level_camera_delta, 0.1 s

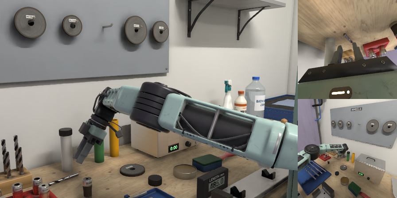R -238 344 877, -48 84 -26, 47 0 -88, 32. Camera 1311, 0 16 99, 100 0 0

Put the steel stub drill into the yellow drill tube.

R500500500500500500500
